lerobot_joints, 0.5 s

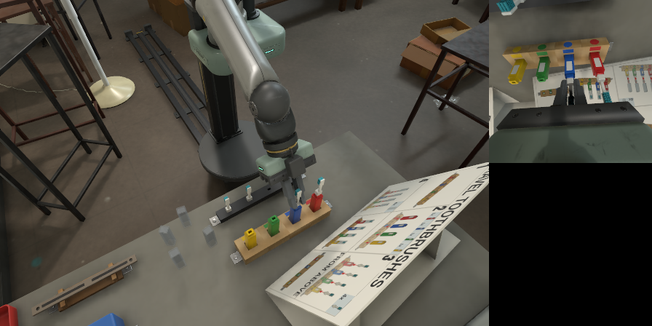R joints 38 54 35 73 -32 32 0, 754 -208 112, 50 0 -86, 0 100 0, 12. Torso joints 498. Camera 1018 -452 688, -56 27 -78, 50 87 -6
{"j1.pos": 38.4, "j2.pos": 54.2, "j3.pos": 34.7, "j4.pos": 73.2, "j5.pos": -31.5, "j6.pos": 31.9, "j7.pos": -0.4, "grip.pos": 11, "t1.pos": 497.7}

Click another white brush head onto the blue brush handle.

{"j1.pos": 38.3, "j2.pos": 54.4, "j3.pos": 34.5, "j4.pos": 73.2, "j5.pos": -31.6, "j6.pos": 31.6, "j7.pos": -0.3, "grip.pos": 31, "t1.pos": 498.0}
